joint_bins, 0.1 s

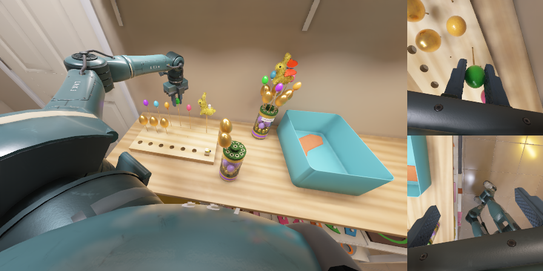R joints 154 57 -132 89 -59 106 -111, 409 -377 484, -1 0 -100, -70 -72 1, 110. L joints 96 64 -106 67 -92 80 -96, 507 535 205, 2 14 -99, 99 -17 0, 25. Torso joints 430. Base. Head 37 46. Camera 94 49 599, 56 42 -72, 60 -80 0

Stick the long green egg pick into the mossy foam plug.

128 128 128 128 128 128 128 255 133 131 130 135 128 134 132 50 128 128 128 128 128 128
